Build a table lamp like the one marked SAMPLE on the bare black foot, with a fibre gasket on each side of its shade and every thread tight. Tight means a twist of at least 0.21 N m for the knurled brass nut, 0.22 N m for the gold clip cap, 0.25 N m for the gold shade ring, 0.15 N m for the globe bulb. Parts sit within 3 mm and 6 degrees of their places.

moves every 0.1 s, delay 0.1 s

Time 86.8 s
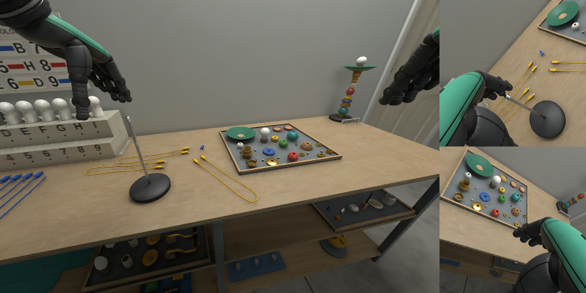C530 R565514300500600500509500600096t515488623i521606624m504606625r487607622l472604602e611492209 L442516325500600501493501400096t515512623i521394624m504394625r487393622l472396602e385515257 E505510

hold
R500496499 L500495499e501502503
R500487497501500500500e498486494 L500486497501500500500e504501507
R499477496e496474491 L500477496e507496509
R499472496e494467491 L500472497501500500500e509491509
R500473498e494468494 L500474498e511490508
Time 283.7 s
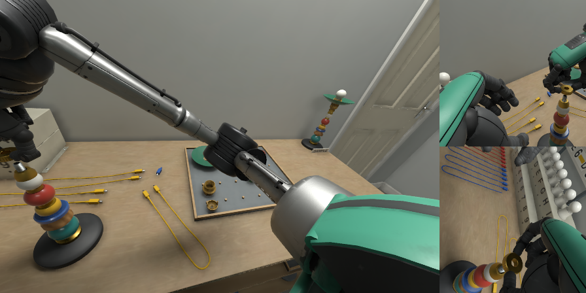C533 R420551301500600500402500520013t517527607i518565608m506545563r490543556l478542551e511547321 L382535279557579522500526403039t515480624i521426625m504426625r488425622l473423609e389554189 E459524

R501505501
R500505501
R500505501
R500505501
R500505500
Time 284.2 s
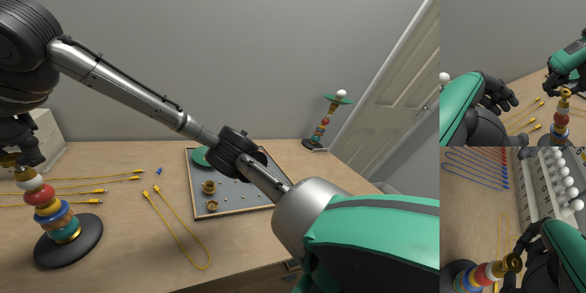C533 R420554301500600500402500520013t517527607i518565608m506545563r490543556l478542551e512549321 L382535279557579522500526403039t515480624i521426625m504426625r488425622l472423609e389554189 E459524

R500505500
R500505500
R500499500
hold
hold
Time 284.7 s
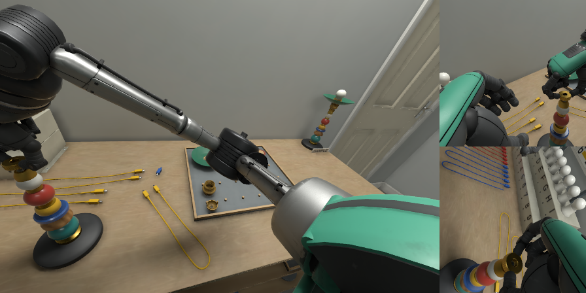C534 R420555301500600500402500520013t517527607i518565608m506545563r490543556l478542551e512550321 L382535279557579522500526403039t515480624i521426625m504426625r488425622l472423609e389554189 E459524

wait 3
R500500500500501500500
R500500500500513500500
R501501500500528500500
R501501500500539500500
R501501500500545500500
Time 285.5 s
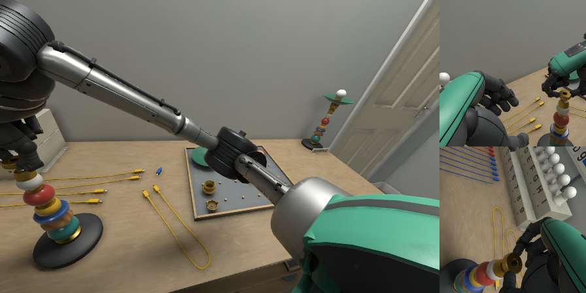C533 R420556301500600500411500545013t517527607i518565608m506545563r490543556l478542551e509548320 L382535279557579522500526403039t515480624i521426625m504426625r488425622l473423609e389554189 E459524

R501501499500549500500
R500502498500550499500
R500502497500549498500
R501501498501549498500
R502501499501550499500
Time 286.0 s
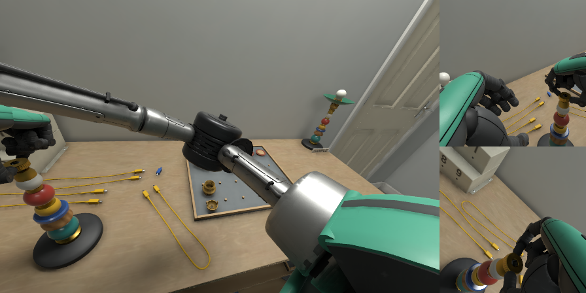C534 R421557301500600499479501598013t517527607i518565608m506545563r490543556l478542551e498526312 L382535279557579521500526403039t515480624i521426625m504426625r488425622l472423609e389554189 E459524

R501500499501549499500
R501500499501546499500
R501500499500541500500
R501500499500527500500
R501499499500511500500
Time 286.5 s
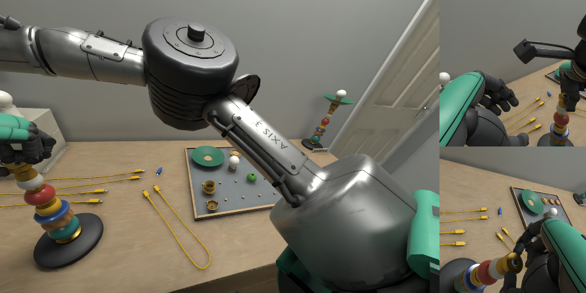C533 R421557301500600500553500585012t517528606i518565608m506545563r490543556l478542551e490508297 L382535279557579522500526403039t515480624i521426625m504426625r488425622l472423609e389554190 E459524

hold
hold
R501499500500487500500e506499509
R500498500500474500500e514502520
R500496501499465500500
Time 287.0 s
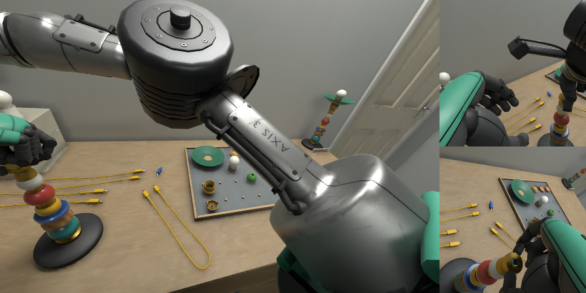C533 R421557301500600500551500586013t517527607i518565608m506545563r490543556l478542551e491507298 L382535279557579522500526403039t515480624i521426625m504426625r488425622l472423609e389554190 E459524

R500495501499460500500e527488522
R500495500500457501500e531486522
R500494500500456501500e533492524
R500494500499456500500e533503527
R499494500499457500500
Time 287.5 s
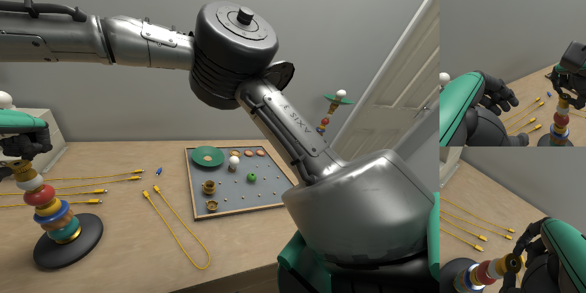C533 R421555301500600500477500597012t517528607i517565608m506545563r490543556l478542551e507503311 L382535279557579522500526403039t515480624i521426625m504426625r488425622l473423609e389554189 E459524

R500496500500457500500
R500496500500456501500
R500496500499456500500e530515520
R500496500499458500500e524514515
R500496500499464500500
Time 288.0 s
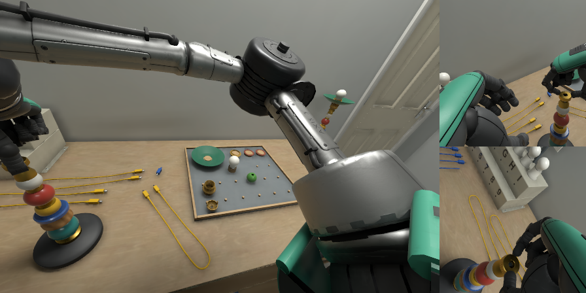C534 R420553301500600500418500557012t517528607i518565608m506545563r490543556l478542551e519509320 L382535279557579522500526403039t515480624i521426625m504426625r488425622l473423609e389554189 E459524

R500497500499473501500
R500499500500485501500
R500500500500495500500
R500499500t499501498i501495498
Rt499500499i501496499m500500501r500499502l501499501
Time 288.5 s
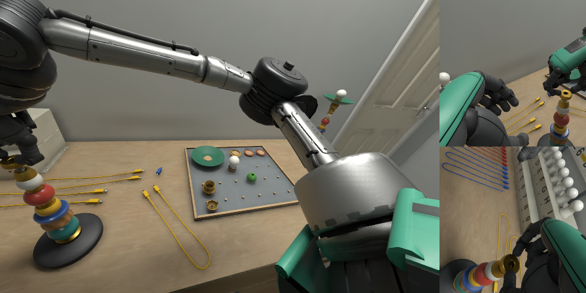C534 R420552301500600500402500520012t517528607i518565608m506545563r490543556l478542551e524514324 L382535279557579522500526403039t515480624i521426625m504426625r488425622l473423609e389554189 E459524

Rm500499503r500499503l501499502
R500499501498500497500
R500498501497500494500m500499503r500499502l500499502
R500500500
R500503500
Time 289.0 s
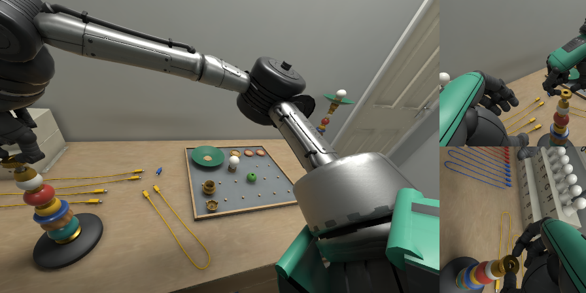C534 R420552302504600497402505520012t516527607i518564608m506544566r490542559l478541553e522514323 L382535279557579522500526403039t515480624i521426625m504426625r488425622l473423609e389554189 E459524

R500505500
R501499500i500497498m500500501r500500501
Rt500502499i500496498
Rt501503499i500496499m500501499r500501500
Rr500501499l501501499
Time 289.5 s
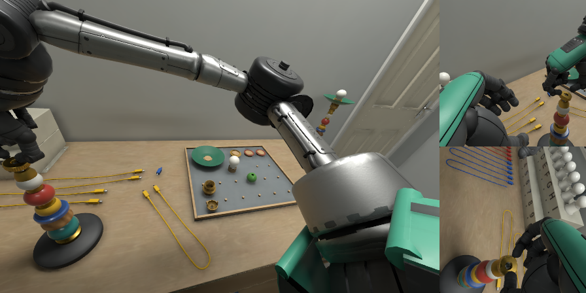C534 R420552302505600497402506520010t516528606i518562607m506544568r490541560l478540554e522514323 L382535279557579522500526403039t515480624i521426625m504426625r488425622l473423609e389554189 E459524

Rt501502500i500498500
Rt501502500i500498500
R500500500t501503500i501497500
R500500500500506500500t500503499i500497499m500500499r500500499
R500501500500520500500t500503501i500498501m500499508r500498507l500498506
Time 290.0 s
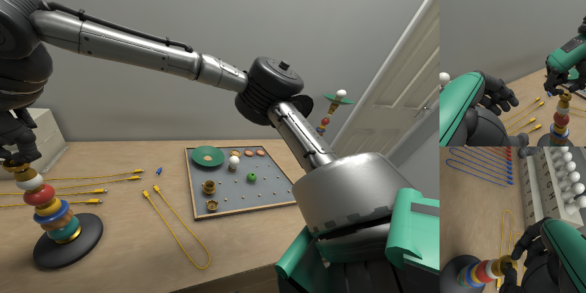C534 R420552302505600497403506523003t518532605i519557607m506544566r490542559l479541553e522514323 L382535279557579522500526403039t515480624i521426625m504426625r488425622l472423609e389554189 E459524

R501501499500533499500t500504501i500497501
R501501499500542500500t500504501i500497501
R501501499501547500500t500504500i501495500
R501501499501550500500t500503500
R500501499501550499500t500503500
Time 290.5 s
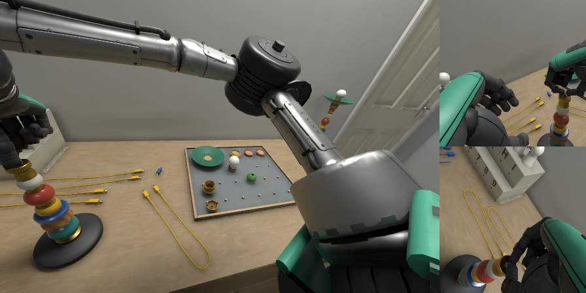C533 R420553301502600493438506578000t518537606i519553608m506543574r490540566l478539559e516508318 L382535279557579522500526403039t515480624i521426625m504426625r488425622l472423609e389554189 E459524

R500501499501549499500t500504500
R500501498501549499500t500504500
R500501498501549499500t500500499
R500501498500548499500t500502498i500497498m500500499r500500499l501500499
R500501498500544499500m500500497r500500497l501501498
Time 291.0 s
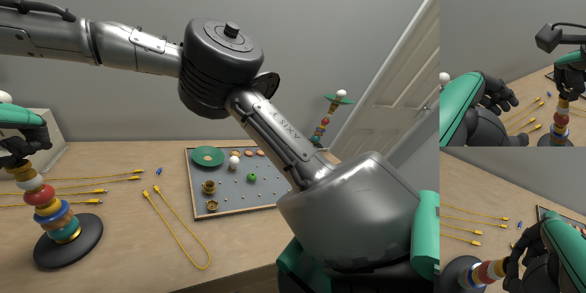C533 R420554301496600494532507594000t518539606i519552608m506543574r490540566l479539559e495508303 L382535279557579522500526403039t515480624i521426625m504426625r488425622l473423609e389554189 E459524

R500502499500534499500i500497499l501500497
R500500500501518500500m500500497r500500497l500500498
Rm500500497r500501498l500500498
R501500500t501505497i501495497m500500497r500501498l500501498
Rm500500497r500500497l501501498
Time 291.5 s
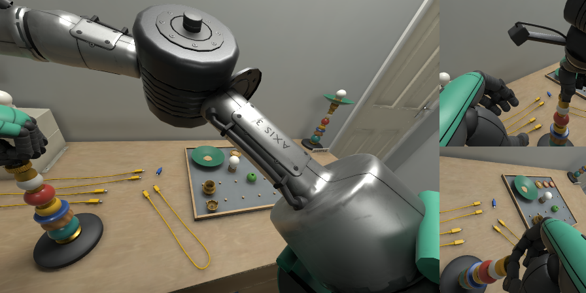C533 R420554301495600496560506580000t517540606i519551608m507544569r490541562l479539556e490507297 L382535279557579522500526403039t515480624i521426625m504426625r488425622l473423609e389554189 E459524

R500500500500495499500m500500497r500500497l501501498e503496500
R500499500500485499500m500500497l500501498
R500497500501473500500m500500497r500501497l500500498
R501496500501463500500m500500497l500500498
R501496501501459500500m500501498l500501498e527488520
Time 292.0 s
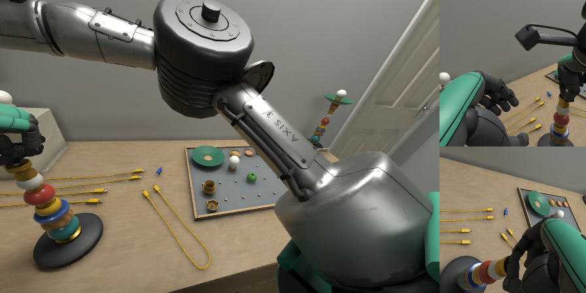C533 R420554301497600496535505593000t518540606i519550607m507544565r490541558l479541552e493504299 L382535279557579522500526403039t515480624i521426625m504426625r488425622l473423609e389554189 E459524

R501496501501457500500r499501499e529489520
R500496500500457500500m500501499
R500497500499457499500r500501499
R500496501499456499500r500501499
R500496501499456500500t500502499i500498499r500501499e530509522
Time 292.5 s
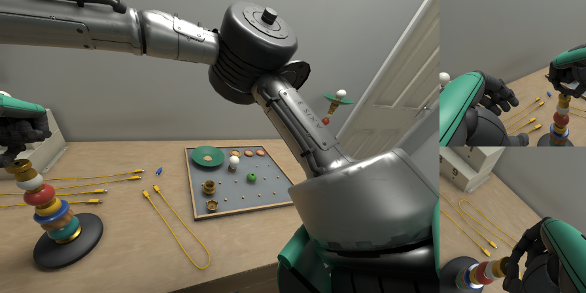C533 R420552301502600496457504590000t518540606i519550607m507545563r490542556l478542551e508502311 L382535279557579522500526403039t515480624i521426625m504426625r488425622l473423609e389554189 E459524

R500496500499457500500i500499499m500500502r500500501l500499501e526511519
R500496500498457500500t500501499m500499503r500499503l501499503e523516518
R500497500497459500500m500499504r500499503e518517515
R500498501497467500500r500499503
R500497501498477500500m500500502l500500501
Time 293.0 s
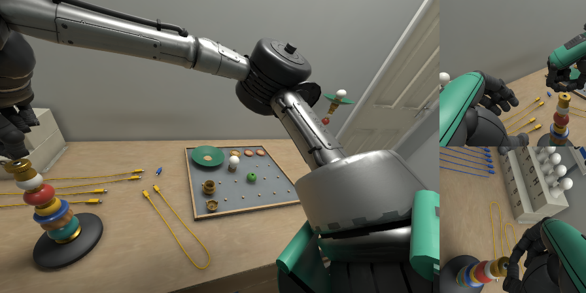C534 R420550301505600497406506535000t517539606i519551607m507544566r490542559l479541553e521508320 L382535279557579522500526403039t515480624i521426625m504426625r488425622l473423609e389554189 E459524

R500499500499488500500
R500499500
Rl500499501
hold
R500498500
R500492500
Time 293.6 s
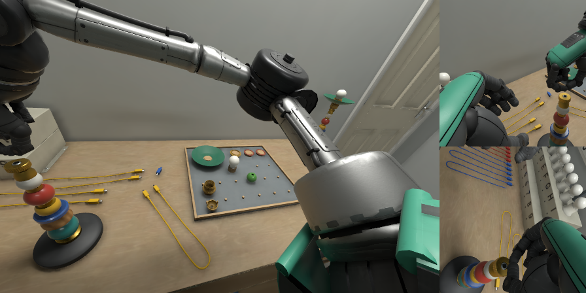C534 R420550302505600497402506520000t517539606i519551607m507544567r490541560l478540555e522512322 L382535279557579522500526403039t515480624i521426625m504426625r488425622l472423609e389554189 E459524

R501489499
R501493499
hold
hold
Rt500501500i500500501m500500501
Rt501496505i499508509m499498506
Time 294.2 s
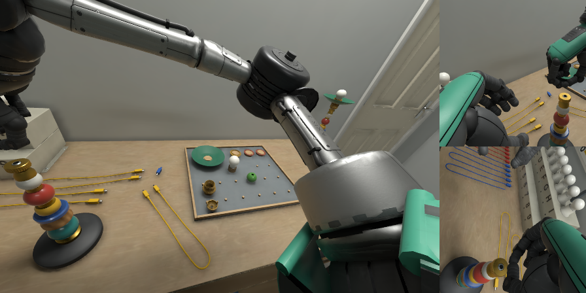C534 R420547301505600497402506520000t517539606i519551607m507544567r490541560l478540555e522511322 L382535279557579522500526403039t515480624i521426625m504426625r488425622l473423609e389554189 E459524

Rt500479517i498526518m498505531r500500502
Rt499459518i500543517m497535553r500499503l501500502
Rt499456511i504540508m501557548r500499505l501499504
Rt499469501i503525499m502550525
Rt498486498i505513497m501527505l500500502
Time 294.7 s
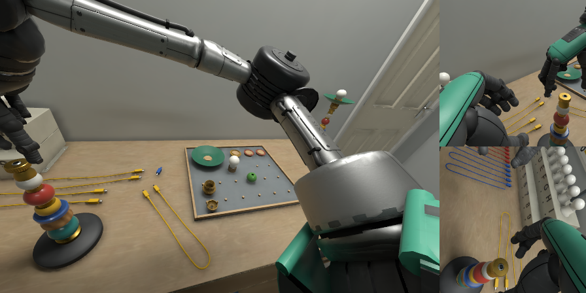C534 R420547301505600497402506520088t517493624i521600626m506592626r490540565l479539558e522511322 L382535279557579522500526403039t515480624i521426625m504426625r488425622l473423609e389554189 E459524

Rt498495499m500515500r500500501l500500501
Ri502503499
R500499500500501500500
R501498499501504501500
R502498497502508503500
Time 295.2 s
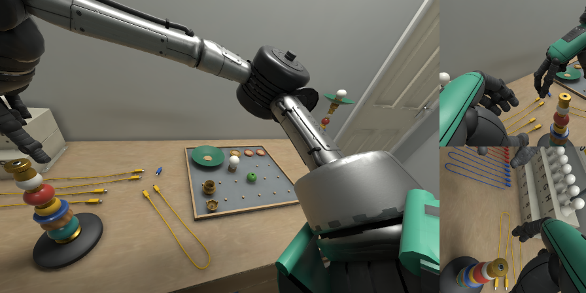C534 R420546301505600497403505523096t515488623i524606624m506606626r490540566l479539559e522510322 L382535279557579522500526403039t515480624i521426625m504426625r488425622l473423609e389554189 E459524

R502498497503509504500
R502498497503508503500
R502500498501505502500
hold
R500500500500500500500
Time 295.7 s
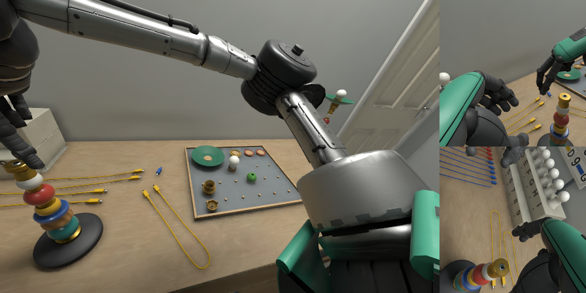C534 R421546300500600499406500534096t515488623i524606624m506606626r490540566l479539559e524508321 L382535279557579522500526403039t515480624i521426625m504426625r488425622l473423609e389554189 E459524

hold
Rt500503501i500497501
Rt500510501i500492501m500495499
Rt500509501m500495500
Ri500495500m500495500
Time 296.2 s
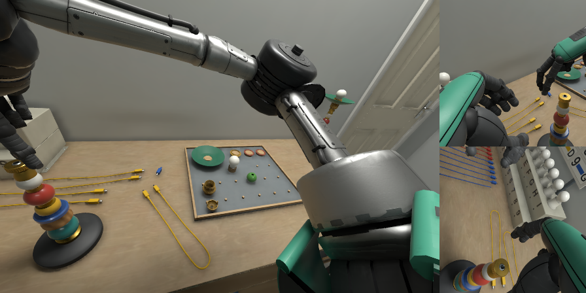C534 R421546300500600500406500533092t515494624i524600626m506603625r490540566l479539559e523508321 L382535279557579522500526403039t515480624i521426625m504426625r488425622l473423609e389554189 E459524

Rt500505500i500495500m500494500
Rt500506500i500495500
Rt500506500i500495500m500495500
Rt500506500i500495500m500495500
Rt500506500i500495500m501495500
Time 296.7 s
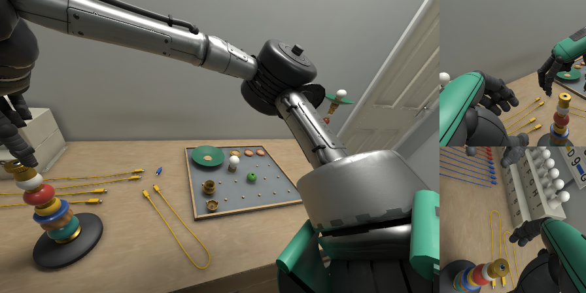C534 R421546300500600500406500533076t515503624i523592625m506596625r490540566l479539559e523508321 L382535279557579522500526403039t515480624i521426625m504426625r488425622l473423609e389554189 E459524

Rt500505500i500495500m501495500
Rt500505500i500495500m500495500
Rt500505500i500495500m500495500
Rt500504500i500495500m500495500
Rt500504500i500495500m500495500
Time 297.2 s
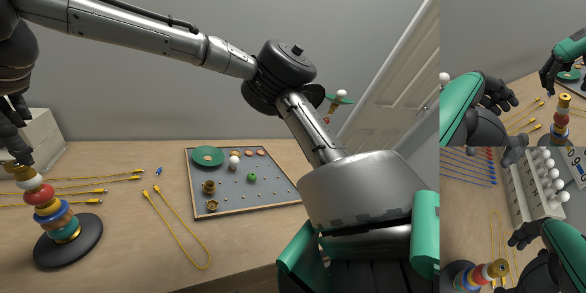C534 R421546300500600500406500533060t515511624i523584625m506588625r490540566l479539559e523508321 L382535279557579522500526403039t515480624i521426625m504426625r488425622l473423609e389554189 E459524

Rt500504500i500495500m500495500
Rt500504500i500495500m500495500
Rt500504500i500495500m500495500
Rt500503500i500495500m500495500
Rt500503500i500495500m500495500
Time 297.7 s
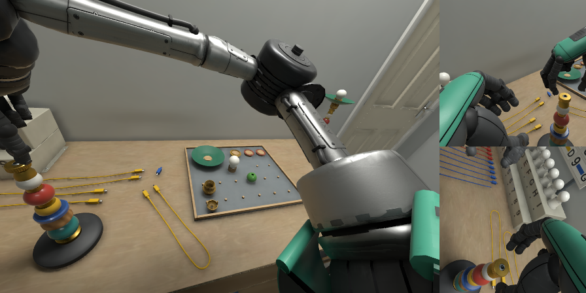C534 R421546300500600500406500533047t515517624i523576625m506580625r490540566l479539559e523508321 L382535279557579522500526403039t515480624i521426625m504426625r488425622l473423609e389554189 E459524

Rt500503500i500495500m500495500
Rt500504500i500495500m500495500
Rt500504500i500495500m500495500
Rt500504500i500495500m500495500
Rt500504500i500495500m500495500
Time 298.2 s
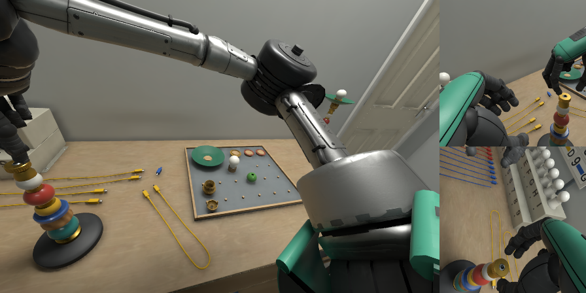C534 R421546300500600500406500533032t515522624i523568625m506571625r490540566l479539559e523508321 L382535279557579522500526403039t515480624i521426625m504426625r488425622l473423609e389554189 E459524

Rt500504500i500495500m500495500
Rt500504500i500495500m500495500
Rt500504500i500495500m500495500
Rt500504500i500495500m500495500
Rt500504500i500495500m500495500
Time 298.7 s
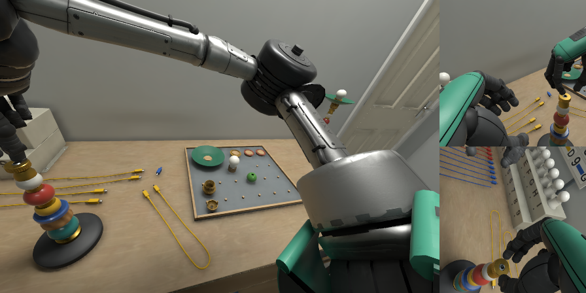C534 R421546300500600500406500533020t515527624i523561626m506564625r490540566l479539559e523508321 L382535279557579522500526403039t515480624i521426625m504426625r488425622l473423609e389554189 E459524

Rt500505500i500495500m500495500
Rt500505500i500494500m500495500
Rt500505500i500494500m500495500
Rt500505500i500495500m500495500
Rt500505500m500495500
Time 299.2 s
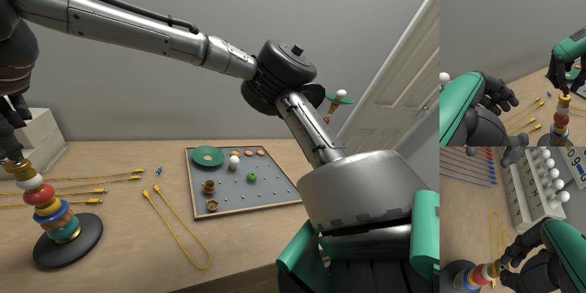C534 R421546300500600500406500533004t515535624i524552626m506556625r490540566l479539559e523508321 L382535279557579522500526403039t515480624i521426625m504426625r488425622l473423609e389554189 E459524

Rt500505500m500495500
Rt500505500
Rt500505500
Rt500503499i500498499m500498499
Rt500506498i499497499m500497499r500501498l500501498
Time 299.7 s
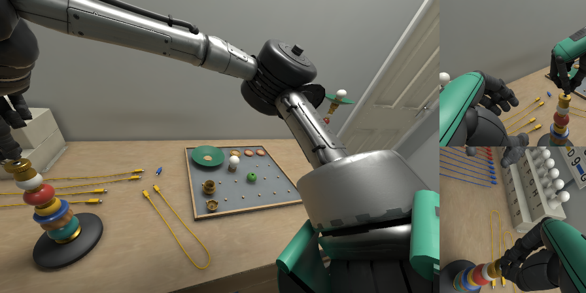C534 R421546300500600500406500533000t515540625i524551626m506551626r490540566l479539559e523508321 L382535279557579522500526403039t515480624i521426625m504426625r488425622l472423609e389554189 E459524

Rr500500497
Rt500504499r500500497l501500497
Rt500503499i500498499r500500497l500500498
hold
R500501500r500501499
R500502500t500504499
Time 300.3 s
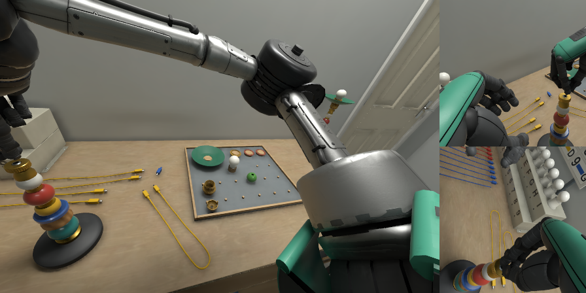C534 R421546300500600500406500533000t515541624i524550625m507550625r490540562l478540556e523508321 L382535279557579522500526403039t515480624i521426625m504426625r488425622l473423609e389554189 E459524

R500503500i499498499
R501503500r500500499
R501503500l501501499
R500503500
R500503500
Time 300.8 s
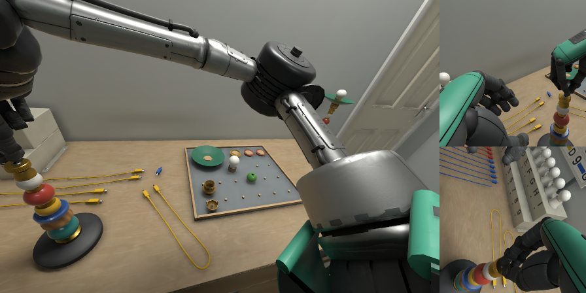C534 R421548300500600500406500533000t515541624i524550625m507550625r490541561l478540556e524509322 L382535279557579522500526403039t515480624i521426625m504426625r488425622l473423609e389554189 E459524

R500504500
R500503500
R500503499
R500503499
R500500500
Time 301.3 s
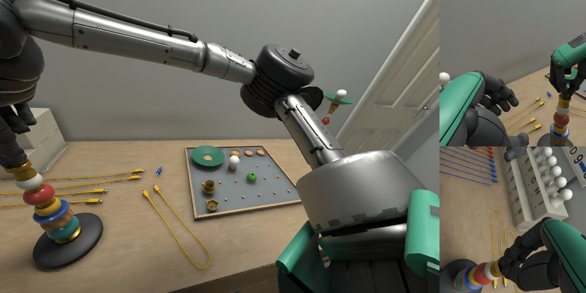C534 R421549300500600500406500533000t515541624i524550625m507550625r490541561l479541555e523510322 L382535279557579522500526403039t515480624i521426625m504426625r488425622l472423609e389554189 E459524

Rt501507498i499497499m499497498r500501499l500500499
R500500500r499501498
Rl500500498
Rr500501498
hold
Rl500501499
R500498499t500501499i500501500m501502500r500499500l500500501
R500495499t500488500i503517502m501514501r500499502
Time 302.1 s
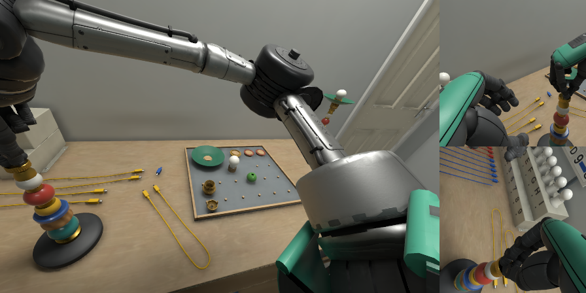C534 R421549300500600500406500533000t515542624i524550625m506550625r490543558l478541553e523510322 L382535279557579522500526403039t515480624i521426625m504426625r488425622l473423609e389554189 E459524

R500494500t500477501i501526501m501526502r500497504l501498506
Rt500474500i500521500m500526500r500499507l500499504
Ri498515498l500500503
Rl500500502
Rt500497500
